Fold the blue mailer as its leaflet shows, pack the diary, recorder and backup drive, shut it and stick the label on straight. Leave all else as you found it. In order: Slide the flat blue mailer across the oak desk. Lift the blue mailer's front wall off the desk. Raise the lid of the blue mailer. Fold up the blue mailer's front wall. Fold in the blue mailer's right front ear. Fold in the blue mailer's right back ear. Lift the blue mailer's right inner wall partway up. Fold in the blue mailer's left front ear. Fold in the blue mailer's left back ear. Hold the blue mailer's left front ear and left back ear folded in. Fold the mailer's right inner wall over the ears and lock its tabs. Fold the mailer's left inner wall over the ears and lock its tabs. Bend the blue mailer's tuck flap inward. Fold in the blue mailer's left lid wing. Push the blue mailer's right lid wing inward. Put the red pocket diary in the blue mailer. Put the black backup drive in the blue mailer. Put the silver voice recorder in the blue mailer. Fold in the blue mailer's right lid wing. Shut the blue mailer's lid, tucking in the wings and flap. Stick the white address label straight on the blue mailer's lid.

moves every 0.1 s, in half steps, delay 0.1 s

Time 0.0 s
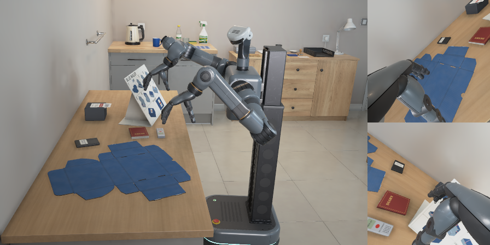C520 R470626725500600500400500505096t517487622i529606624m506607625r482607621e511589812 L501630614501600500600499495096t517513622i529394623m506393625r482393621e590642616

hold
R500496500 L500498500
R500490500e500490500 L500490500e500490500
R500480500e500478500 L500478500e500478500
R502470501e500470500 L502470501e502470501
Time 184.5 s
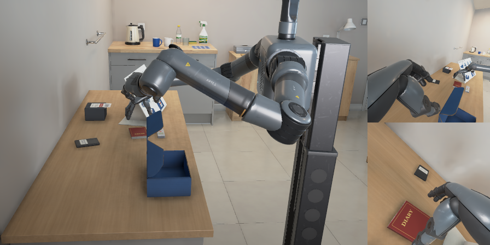C520 R451658703500600500403500477096t517488622i529606623m506607624r482607621e563599706 L475580526520569570583526451051t517487624i527420625m506419624r484418621e570581474

R492546505500498500500
R496526502
R499508502
hold
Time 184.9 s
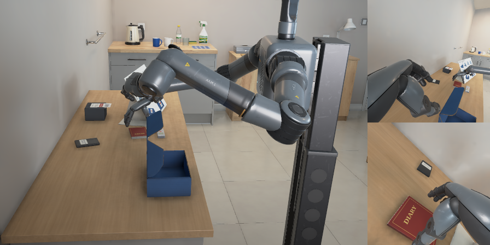C520 R450668704500600500403500476096t517488622i529606623m506607624r482607621e559601702 L475580526520569570583526451051t517487624i527420625m506419624r484418621e570581474

R500500500
hold
hold
R500508500
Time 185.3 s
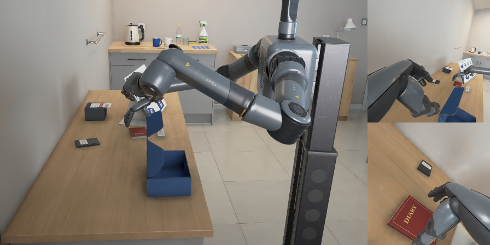C520 R450668704500600500403500476096t517488622i529606623m506607624r482607621e559601702 L475580526520569570583526451051t517487624i527420625m506419624r484418621e570581474

R500520500
R501536498
R499544497500498500500
R500542500
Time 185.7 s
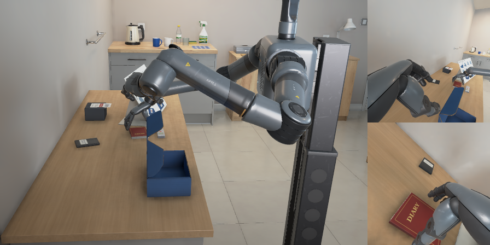C520 R450674704500600500403500476096t517488622i529606623m506607624r482607621e558602700 L475580526520569570583526451051t517487624i527420625m506419624r484418621e570581474

R497532501
R500520500
R500508500
hold
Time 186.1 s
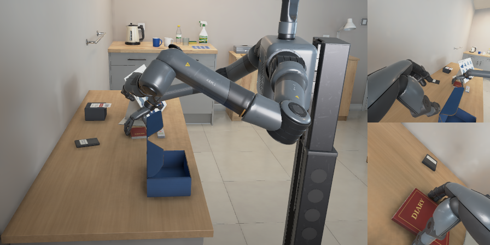C520 R449680704500600500403500475096t517488622i529606623m506607624r482607621e555604696 L475580526520569570583526451051t517487624i527420625m506419624r484418621e570581474

R502504501
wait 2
Rt500502501i499493502m500496501r500497500
Rt500507501i499491501m500491500r501491500
Rt500511502m500487501r501489500
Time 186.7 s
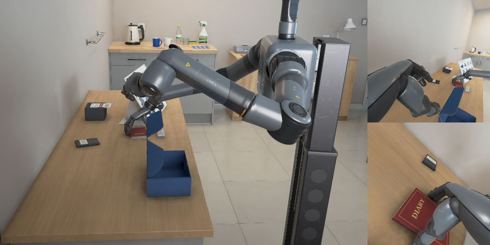C520 R449680704499600500403499475096t517488622i529604624m506607624r482606621e555604696 L476580526520569570583526451051t517487624i527420625m506419624r484418621e570581474

Rt500507501i500496499m500488500r501490500
Rt500506502i500497501m500500501r500497500
Rt500518505i499489503m500500501
Rt501531505i499482503m500497501r500496500
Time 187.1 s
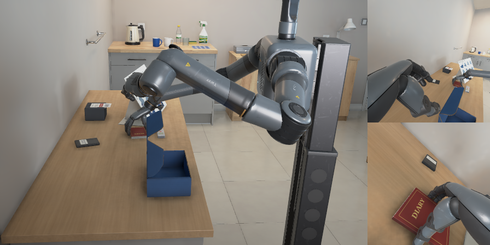C520 R449680704499600500403499475090t517491622i528598624m506598624r483597621e555604696 L475580526520568570583526451051t517487624i527420625m506419624r484418621e570581474

Rt501533503i499480502m500495500
Ri498479501m500493500r500494501
Rr500493501
hold
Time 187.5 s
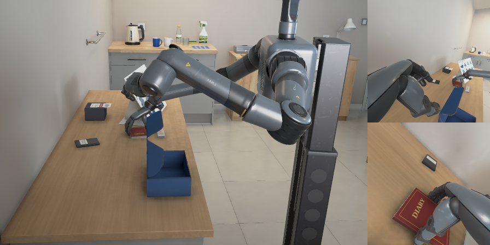C520 R449680704499600500403499475086t517496624i528598625m506599624r483598621e555604696 L476580526520568570583526451051t517487624i527420625m506419624r484418621e570581474

R502504501
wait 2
R502494501
R502480501
R499452502
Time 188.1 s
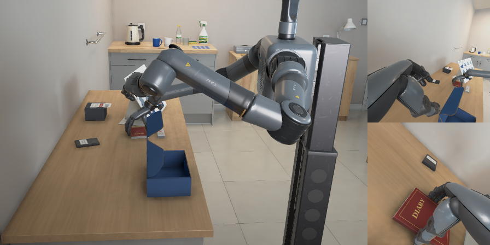C520 R450679704500600500403500475085t516496624i528597625m506598624r483598621e556604697 L475580526520568570583526451051t517487624i527420625m506419624r484418621e570581474

R500424500
R502404497
R505402489497498501500
R509408472493494500500
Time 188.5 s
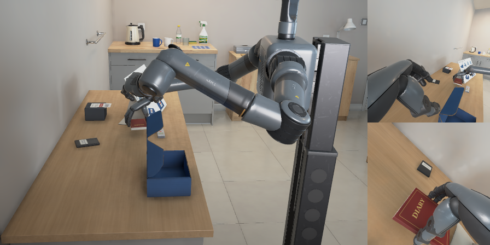C520 R450665704500600500403500475085t516496624i528597625m506598624r483598621e560600703 L475580526520568570583526451051t517487624i527420625m506419624r484418621e570581474

R511416454488488497500e511474524
R515420441483486496500e506476520
R516424432482484498500
R518426428481482497500
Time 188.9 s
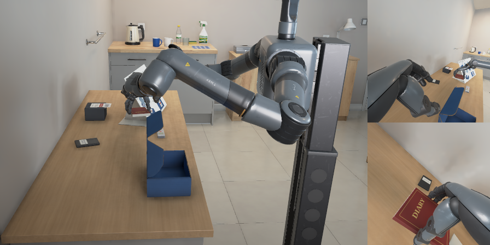C520 R452646695501600492405499469085t516496624i528597625m506598624r483598621e563595708 L475580526520568570583526451051t517487624i527420625m506419624r484418621e570581474

R519424427481482497500
R518426426481482497500
R517428427481482497500t502529502i498479502
R517426427481484497500
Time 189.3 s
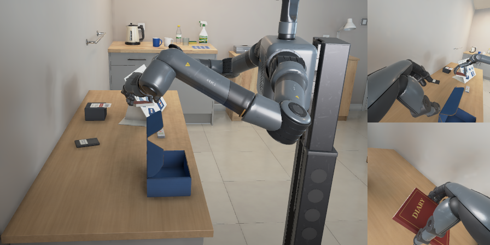C520 R456631679505598479410495457085t516496624i528597625m506598624r483598621e563593710 L475580526520568570583526451051t517487624i527420625m506419624r484418621e570581474

R518428428481484497500
R519426427479482499500
R518426426479482499500
R518428426481484497500
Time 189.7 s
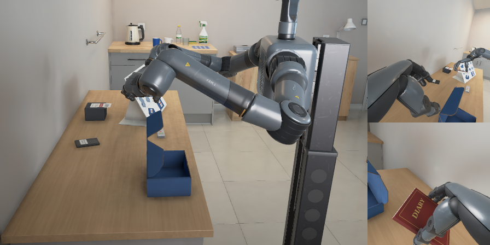C520 R460615662509594467416490447085t516496624i528597625m506598625r483598621e560592709 L475580526520569570583526451051t517487624i527420625m506419624r484418621e570581474

R517426427481484497500
R518428428481482497500
R518430428481482497500
R519428427481484497500e470488483
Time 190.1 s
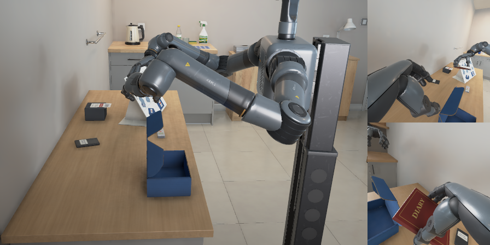C520 R464599646516588456422484439085t516496624i528597625m506598625r483598621e555591706 L475580526520569570583526451051t517487624i527420625m506419624r484418621e570581474

R517432430482484498500
R514442442484486499500t503528502r500493501
R512456456487490498500
R508472474491494499500
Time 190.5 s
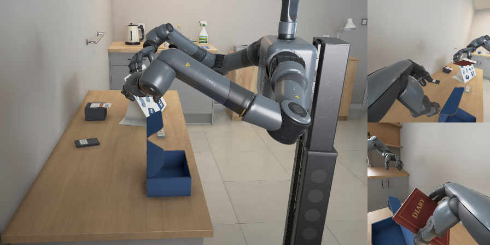C520 R467586632523582448429477433085t517496624i528597625m506598625r483598621e549589702 L475580526520569570583526451051t517487624i527420625m506419624r484418621e570581474

R502488489
hold
R500498500
hold
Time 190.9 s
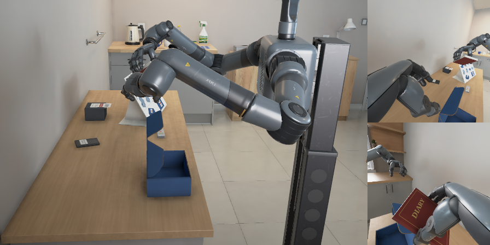C520 R469581627525579444432474432085t518495624i528597625m506598625r483597621e547588700 L475580526520569570583526451051t517487624i527420625m506419624r484418621e570581474

hold
B496500500
B484500500
R504498501t501528502i499479501r500494501 B468500500
B456500500
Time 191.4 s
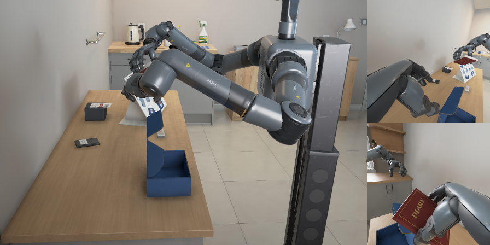C520 R469582627525579444431474432085t518495624i528597625m506598625r483597621e550588700 L476581526520568570583525451051t517487624i527420625m506419624r484418621e573581473

B454500500
B459500500
Ri499480501r500495501 B472500500
B488500500
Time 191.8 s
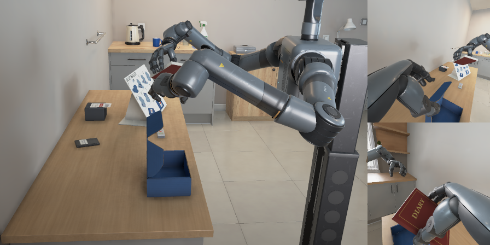C520 R492580625525579444432473432085t517495624i528596625m506597625r483596622e568588698 L499579524519569570583526451051t517487624i527420625m506419624r484418621e591581471

hold
Ri499480501r499496500
hold
hold
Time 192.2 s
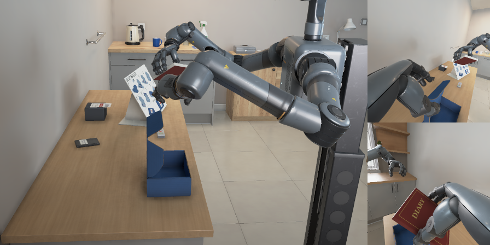C520 R492582625525579444431474432085t517495624i528596625m506597625r483597622e571588697 L499581524520569570584526451051t517487624i527420625m506419624r484418621e594581471

Ri499480502r499495501
hold
hold
hold
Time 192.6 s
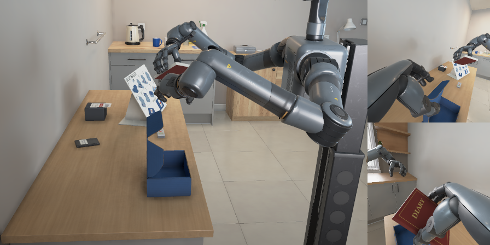C520 R493581624525579444432474432085t517495624i528597625m506597625r483597622e571588697 L500580523520569570583526451051t517487624i527420625m506419624r484418621e594581471

hold
R508512498503502502500i499479501r499496500
R512530496506502502500
R516558494512504503500t501527502i499480501r499495501
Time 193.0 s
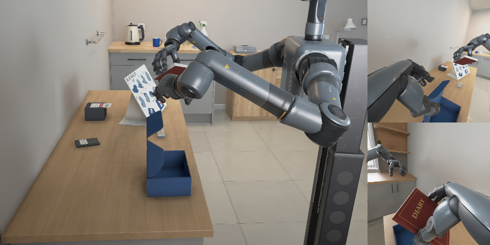C520 R492582624525579445431474432085t517495624i528597625m506597625r483597622e572589698 L499580524520568570583526451051t517487624i527420625m506419624r484418621e594581471

R520582492517508504500i499480501r499495501
R525594488518510505500
R528598487520508506500t502528503r499496500
R528598487520508506500r499496500
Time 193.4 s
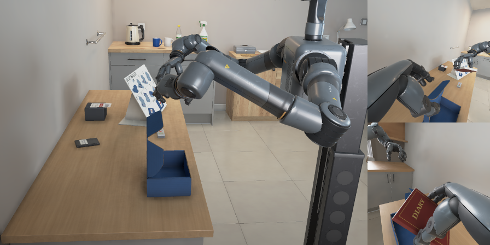C520 R497599623520586453428480433085t516495624i528596625m506597625r483597622e578594700 L499580524520568570583526451051t517487624i527420625m506419624r484418621e594581471

R528600487520508506500t503528503r499496500
R526600486520510506500t503528503i499481502r499495501
R525598483520510506500r499495501
R524588475521514504500r499495501
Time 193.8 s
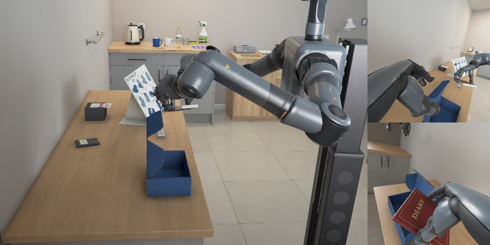C520 R502621620513593466425487435086t516494624i528596625m506597625r483597621e586600702 L499580524520569570583526451051t517487624i527420625m506419624r484418621e594581471

R520574463519518503500t502527503i499479501r499495501
R515556448518522502500i499479501r499496500
R512544434518528502500i499480501r499496500
R509538427519532503500i499481501m500496500r499496500
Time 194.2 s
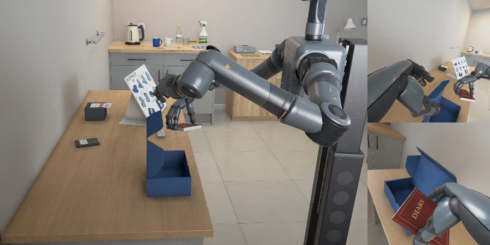C520 R506637615508597477418493442086t517494624i528596626m506597625r483597622e588607697 L499580524520569570583526451051t517487624i527420625m506419624r484418621e594581471

R508536426519532503500i499481501r499495501
R505536427518532502500i499480501r499495501
R501536429518532502500i499480502r499495501
R486534434515530503500i499480502r499496500
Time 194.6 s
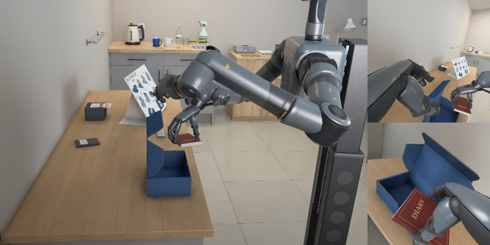C520 R508646600503599490407498462086t517494624i528596625m506597625r483596622e584616682 L499580524520569570583526451051t517487624i527420625m506419624r484418621e594581471

R467530440511526502500i499480501r499496500
R443528448506524502500i499480501r499496500
R426532459503522499500i499480501r499495501
R432546470500514500500i499480501r499495501
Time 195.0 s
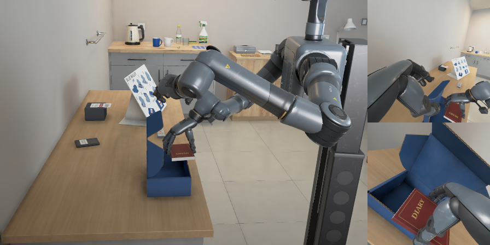C520 R501654585500600500401500485086t517494624i528596625m506597625r483596621e576618663 L499580523520569570583526451051t517487624i527420625m506419624r484418621e594581471

R446560477499508502500i499480501r499495501
R468570486499504502500t502527503i499480501r499496500e490494467
R487570494i499480501r499496500
R496564499i499480501r499496500
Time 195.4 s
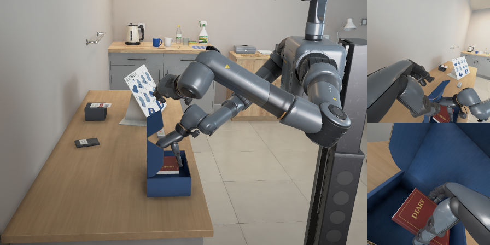C520 R490666580500600501400500493086t517494624i528596625m506597625r483596622e571616652 L499580523520569570583526451051t517487624i527420625m506419624r484418621e594581471

R499554502i499480501r499495501
R499536502i499480501r499495501
R499522502i499480501r499495501
Ri499480501r499496500
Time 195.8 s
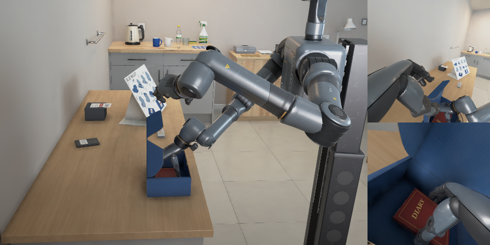C520 R489678579500600500400500493086t517494624i528596625m506597625r483596622e573617649 L499580524520569570583526451051t517487624i527420625m506419624r484418621e594581471

R502502501i499480501r499496500
Ri499480501r499496500
Ri499480501r499495501
Rt501520503i500485502m500497501r499496501
R501500503t500507502i500495501m500499501r500499500
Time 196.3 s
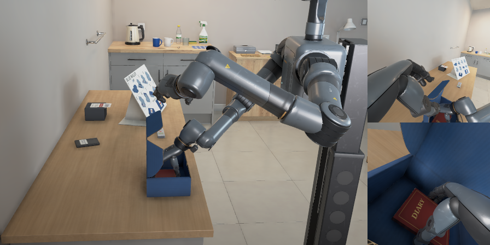C520 R489679579499600500400499493086t517494624i528596625m506597625r483596622e573617649 L499580524520569570583526451051t517487624i527420625m506419624r484418621e594581471

R501496503t500499500i500501500m500501500r500501500
R499496502t500499500i500501500m500501500r500501500
Rt500499500i500502500m500502499r500502500
Rt500499500m500503500r500503500
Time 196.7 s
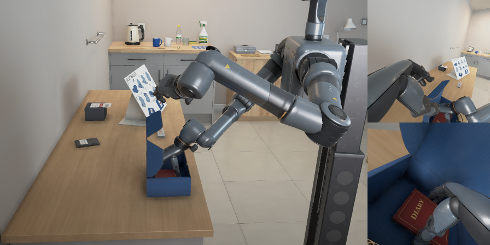C520 R489678580499600500400499493090t517491623i528598625m506598625r483598622e573617649 L499580524520568570583526451051t517487624i527420625m506419624r484418621e594581471

Rt500497499i500505499m500507500r499507500
Rt500497499i501505499m500507500
Rr500504499
Ri500502499m500504499r500502499
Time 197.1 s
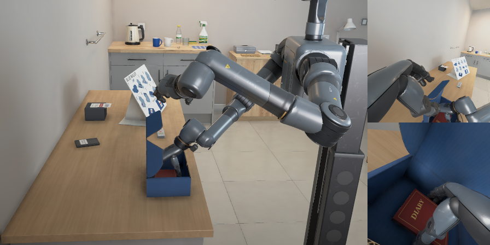C520 R489678579499600500400499493096t517489623i529603624m506604625r482604622e573617649 L499580524520568570583526451051t517487624i527420625m506419624r484418621e594581471

hold
hold
hold
Ri500504499
Ri501505498
